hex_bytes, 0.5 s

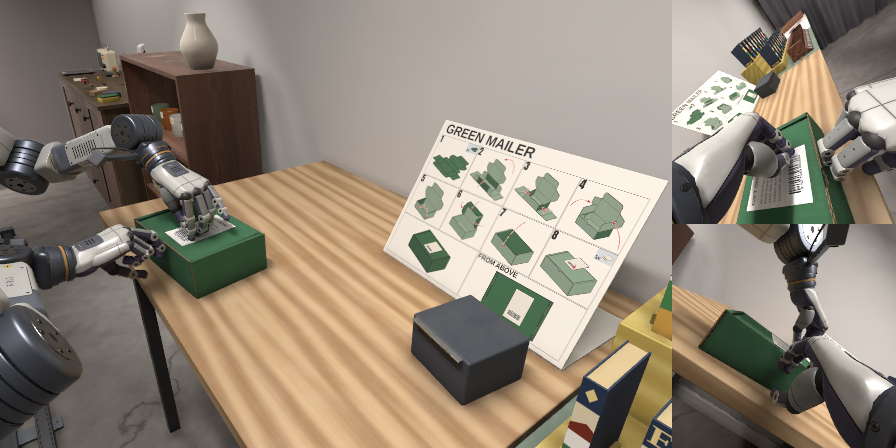R -354 446 746, 50 74 45, 54 -67 50, 30, tips 15 24 124, 24 69 125, 6 70 125, -10 40 66, -21 39 60. L -275 402 784, 17 98 -12, -80 21 56, 0, tips 14 -47 122, 23 -51 126, 4 -49 124, -13 -51 122, -28 -104 102. Base. Camera 1293, 0 44 90, 100 0 0

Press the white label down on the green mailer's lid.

800800800800800800AFE8008008008008008008008008008008008008008008008AC826762800800800FFF7F185581F8057D380D7FF7EF805800800800800800800800800800
